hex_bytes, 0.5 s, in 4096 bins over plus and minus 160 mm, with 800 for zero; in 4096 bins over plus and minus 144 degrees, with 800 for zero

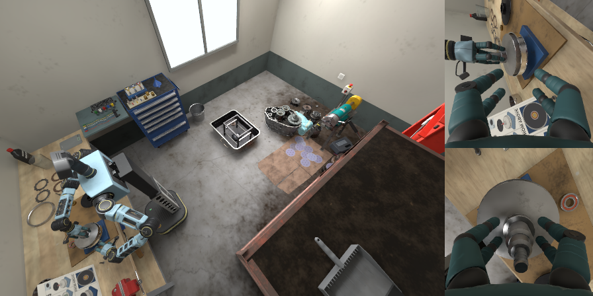R -1103 1330 116, -1 98 -19, -100 -2 -8, 59, tips 19 -37 131, 19 38 131, -19 38 131, -19 -37 131. L -901 1305 44, -83 48 29, 46 88 -13, 48, tips 19 32 131, 19 -32 131, -19 -32 131, -19 32 131. Base. Camera 2365, -4 84 54, 100 5 0

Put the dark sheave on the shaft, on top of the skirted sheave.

7F68624667FE7FC82478C80080080080080080080080080080080080080080080080080080093F800800800800800800800800800800800800800800800
